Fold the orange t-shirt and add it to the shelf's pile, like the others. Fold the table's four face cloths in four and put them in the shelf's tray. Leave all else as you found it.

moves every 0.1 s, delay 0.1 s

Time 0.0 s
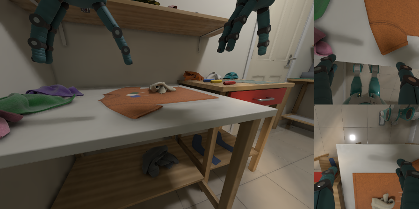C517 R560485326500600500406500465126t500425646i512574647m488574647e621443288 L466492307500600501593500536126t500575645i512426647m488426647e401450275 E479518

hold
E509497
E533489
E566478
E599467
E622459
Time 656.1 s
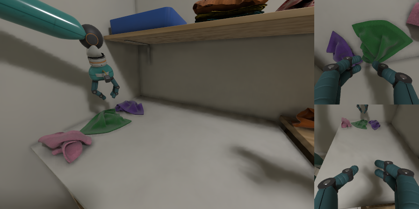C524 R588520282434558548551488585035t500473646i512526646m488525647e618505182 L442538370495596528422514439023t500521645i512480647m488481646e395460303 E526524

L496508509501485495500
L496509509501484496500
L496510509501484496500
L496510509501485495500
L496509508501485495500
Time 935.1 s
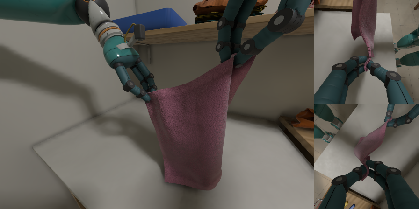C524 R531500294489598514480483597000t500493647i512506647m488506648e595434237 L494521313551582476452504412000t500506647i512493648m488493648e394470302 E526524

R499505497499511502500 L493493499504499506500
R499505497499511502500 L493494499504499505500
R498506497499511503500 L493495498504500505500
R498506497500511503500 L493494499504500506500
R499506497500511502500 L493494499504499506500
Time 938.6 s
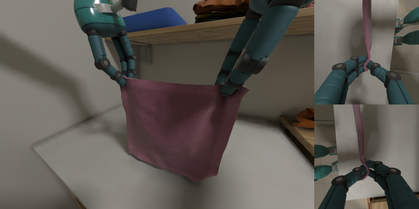C524 R527507289486597519546490588000t500493647i512506647m488506648e595431237 L481507312523597500454511412000t500506647i512493648m488493648e394456302 E526524

hold
hold
hold
hold
hold
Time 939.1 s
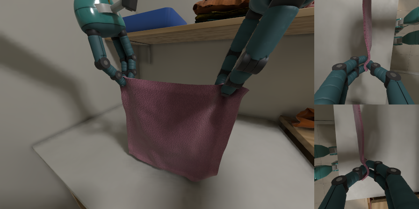C524 R527507289486597519546490588000t500493647i512506647m488506648e595431237 L481507312523597500454511412000t500506647i512493648m488493648e394456302 E526524

hold
R500499499 L500498499
R500497498499500501500 L499496499
R500493497 L498493498500500501500
R500491497498500501500 L497492497499500501500
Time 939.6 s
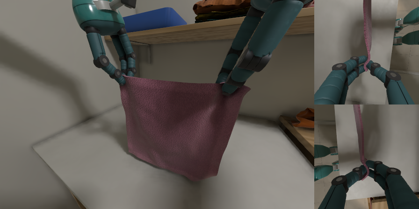C524 R527506289485597518546491588000t500493647i512506647m488506648e596431236 L481506311523597500454510412000t500506647i512493648m488493648e394455301 E526524

R499490496 L497491497
R499491496498500501500 L497492497499501501500
R500493497 L498493498499501501500
R500496498 L499495499499500500500
R500498499
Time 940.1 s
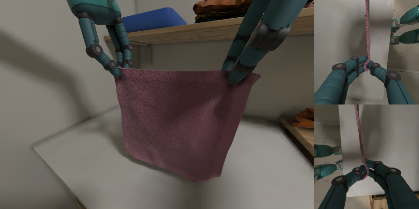C524 R527502287484598515546494589000t500493647i512506647m488506648e596429235 L480502310522598498454508412000t500506647i512493648m488493648e393453301 E526524

R500499500
hold
hold
hold
hold
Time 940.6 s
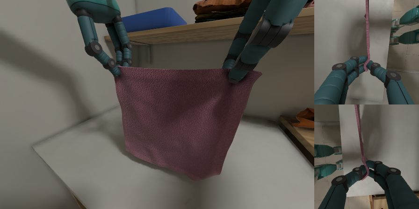C524 R527501287484598515546494589000t500493647i512506647m488506648e596429234 L479502310522598498454508412000t500506647i512493648m488493648e393453301 E526524

hold
hold
hold
hold
hold
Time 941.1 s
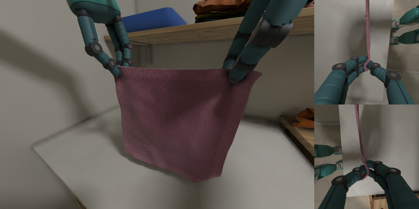C524 R527501287484598515546494589000t500493647i512506647m488506648e596429234 L479502310522598498454508412000t500506647i512493648m488493648e393453301 E526524

hold
hold
hold
hold
hold
hold
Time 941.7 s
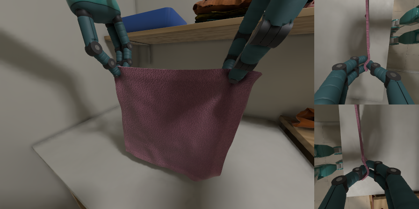C524 R527501287484598515546494589000t500493647i512506647m488506648e596429234 L479502310522598498454508412000t500506647i512493648m488493648e393453301 E526524

hold
hold
hold
R501503501 L500503501
R501507502 L500507502
R501510503 L501511503e500501500
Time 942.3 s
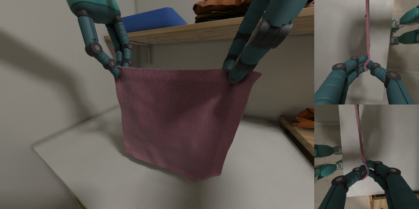C524 R527502287484598515546494589000t500493647i512506647m488506648e597430235 L479503310522598498454508412000t500506647i512493648m488493648e393454301 E526524

R502512504500501500500 L502513504
R503514505 L502514506
R504516506 L502516506499500500500
R504514508 L503514508
R504513509 L504513509
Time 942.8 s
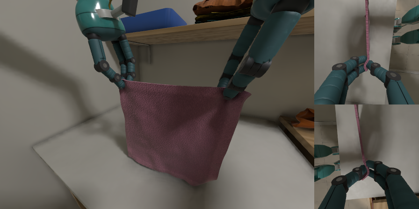C524 R529510290484598515547494588000t500493647i512506647m488506648e597435237 L481510313522598497454508412000t500506647i512493648m488493648e395457302 E526524

R505513509e497505506 L504514509
R506513510500500499500 L505514510
R506512511 L505513511
R506511512500500500500 L506510512
R506510512 L506509512
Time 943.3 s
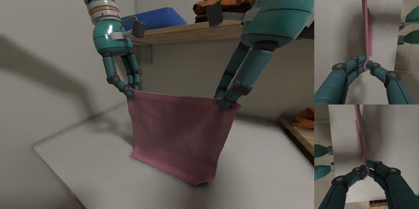C524 R531516296485598515547494588000t500493647i512506647m488506648e596438240 L483517319522598497454508412000t500506647i512493648m488493648e398461305 E526524

R507507513 L506507513
R507505513 L506506513
R507504513 L506505513
R507504513 L506504513
R507504513 L506503514
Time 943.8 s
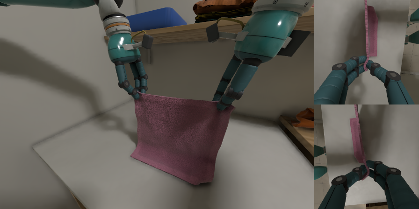C524 R535520303484598515547494588000t500493647i512506647m488506648e595442243 L487521326522598497454507412000t500506647i512493648m488493648e402464307 E526524

R507503514 L507503515
R507502515 L507503515
R508502515 L507503515
R508503515 L507502515
R508502515 L508502515
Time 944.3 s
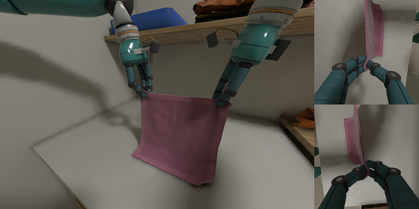C524 R539522311484598515547494588000t500493647i512506647m488506648e593446245 L491522334522598497454507412000t500506647i512493648m488493648e408467310 E526524

R508501515e494503505 L507502516e512499504
R508501515 L507501516
R507500514 L507500515
R506501511 L505501511
R504500508 L504500508
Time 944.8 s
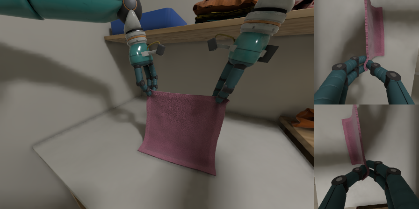C524 R543523319484598515547494588000t500493647i512506647m488506648e591449248 L495524342522598497454507412000t500506647i512493648m488493648e415468312 E526524

R502500504 L502499504
R501500501
hold
hold
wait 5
R501502502 L501503502
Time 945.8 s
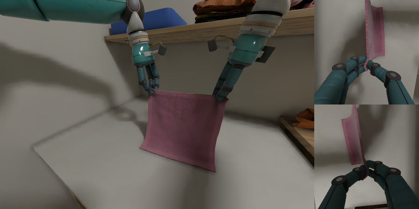C524 R543523321484598515547494588000t500493647i512506647m488506648e590450248 L495523343522598497454508412000t500506647i512493648m488493648e415468312 E526524

R502505504 L502506504
R502509505500500499500 L503509505501500500500
R503511506 L504511507
R503512507501500499500 L504512507
R504513508 L504513507
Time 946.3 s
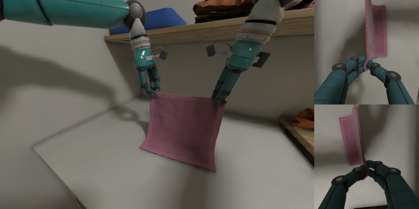C524 R544527323485598515547494588000t500493647i512506647m488506648e589453250 L497528346522598498454508412000t500506647i512493648m488493648e418470313 E526524

R504514508501500500500 L504514507501500500500
R503514507 L503515507
R503514506501500499500 L503514506
R503514506 L503514506501500500500
R503515506e495507504 L502515506
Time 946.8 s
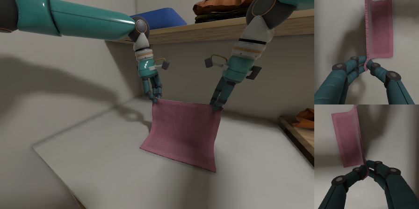C524 R546535327486598517546492588000t500493647i512506647m488506648e587459252 L499535350522598499454509412000t500506647i512493648m488493648e422474314 E526524

R503515505 L502515505501500499500
R503515505501500500500 L503515505
R503515505 L502514506
R503514504 L502515505501500500500
R502513504501500499500 L502514503
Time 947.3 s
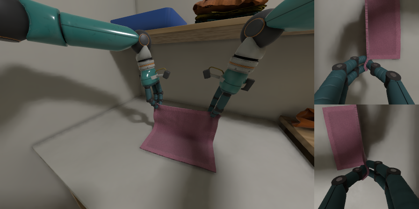C524 R548543330486597517546491588000t500493647i512506647m488506648e585464254 L500543353523597500454511412000t500506647i512493648m488493648e424479314 E526524

R501511503 L501511502
R501508502 L500507502
R501504501 L500504501
hold
L500500500
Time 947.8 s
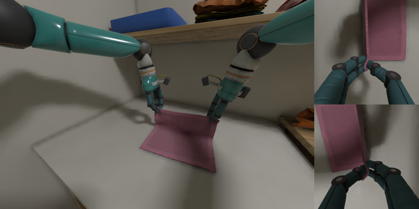C524 R548547331486597518546490588000t500493647i512506647m488506648e584467254 L501548354523597500454511412000t500506647i512493648m488493648e425481314 E526524

hold
hold
R500500498501500499500 L499500498502500499500
R499500496503499498500 L497500494504499498500
R498500495506499498500 L495500491505498498500e482495497
R496500493507499497500 L494500489507498497500e480494496
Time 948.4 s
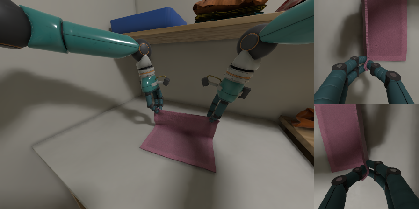C524 R548547330488597522545486588000t500493647i512506647m488506648e586465253 L500548352524597504455515412000t500506647i512493648m488493648e420480313 E526524

R496501492508498496500 L495501487508499496500
R496501492509498496500 L494501486508499496500
R495502490509498497500e506487495 L494502487509498496500
R495501490508498497500 L495501487509498496500
R496501491508498496500 L495501487508498496500
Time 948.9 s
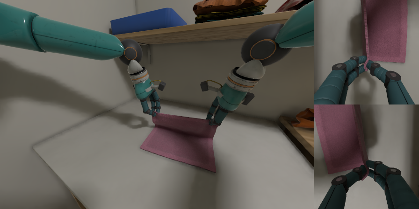C524 R545548326493593537541469586000t500493646i512506647m488506648e589458250 L497548346531593521459533415000t500506647i512493648m488493648e409479309 E526524

R495503490508498496500 L494502488508498496500
R495503490507499497500 L495503489507499497500
R495505490506500498500 L495504489505500498500
R496507490505500498500 L496506490504500498500
R496508489505500497500e502505500 L495507490504500498500
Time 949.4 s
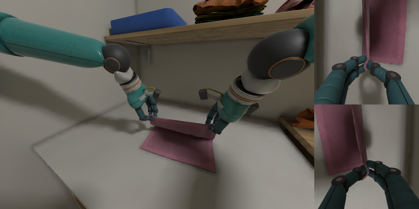C524 R544553320498587549538456581000t500494646i512506647m488506648e592461248 L496553339536587533463545419000t500506647i512492648m488493648e403484306 E526524

R495509489506500497500e502507500 L496508490505500498500
R495510489506500498500 L496510490505500498500
R496510489505500498500 L496510490505500498500
R496510490505500497500 L496510491504500498500
R496510491505500497500 L496510492504500498500
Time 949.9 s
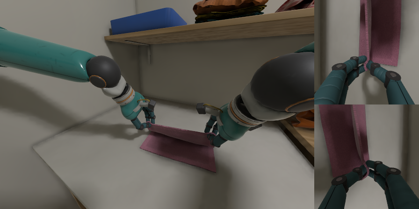C524 R541554315501582558535446576000t500494646i512506647m488506648e593464248 L493554334539583540465554423000t500506647i512492648m488493648e398486303 E526524

R496511491504500498500 L496510492504500499500
R497511492504500499500 L497511492504500499500
R497511492504500499500 L497511492503500499500
R497511492503500498500 L497511492503500499500
R497512493503500498500 L497510493503500498500
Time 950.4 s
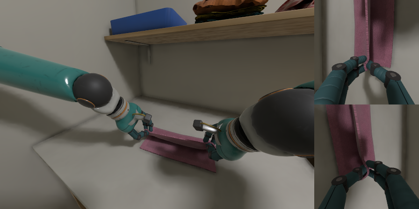C524 R539560311504577564533439571000t500494646i512506647m488506648e593473248 L491560330541579546467560427000t500506647i512492648m488493648e395492300 E526524

R498512493503499499500e498512500 L498510494503500498500
R498511494503499499500 L498510495503500499500
R499508496502500499500 L499508495503501500500
R499506497502500499500 L499506496502500499500
hold
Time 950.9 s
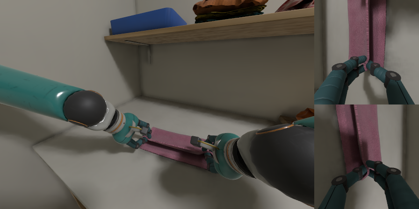C524 R538565308505573568532434569000t500494646i512506647m488506648e593478248 L490565327543575550468564431000t500506647i512492648m488493648e394497297 E526524

R500502499500500500500 L500501500500500500500
L500500500
hold
hold
hold
R500498500t500510495i500492496m500490495 L500499501t500489494i500509496m500510495e501496502
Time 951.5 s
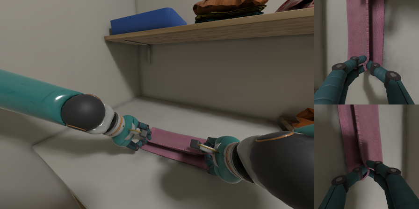C524 R538566307505573568532434568000t500494646i512506647m488506648e593479247 L490565327543575550468565431000t500506647i512492648m488493648e394497296 E526524

R500496500t500500497i500500498m500499497 L500498501t500499497i500501498m500501498
Rt500490499i500509499m500509498 Lt500510498i500492498m500491498
Rt500487500i500512500m500513499 Lt500514499i500489499m500488499
Rt500486500i500513500m500514499 Lt500514500i500488500m500487500
Rt500493500i500508500m500508500 Lt500508500i500493500m500492500
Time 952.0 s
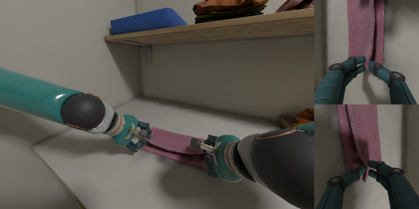C524 R538565307505573568532434568013t500484646i512514646m488514646e593478247 L490565327543575550468565431013t500516645i512485646m488486646e394496297 E526524

Ri500503500m500503500 Lt500502500i500497500m500497500
hold
hold
R499500496 L498499498
R499499492m500499500 L495499495
